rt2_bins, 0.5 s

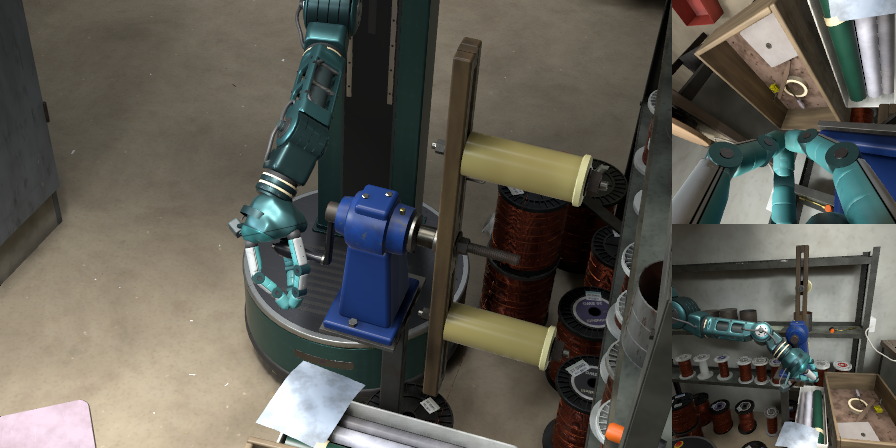R 718 87 854, 55 39 -74, -57 82 1, 0, tips 0 -6 153, 7 4 154, -8 4 153. Camera 1820 478 2075, -71 -21 -67, -29 96 1

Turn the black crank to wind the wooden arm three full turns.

0 149 127 211 128 128 128 255 128 128 128 129 129 128 128 128 128
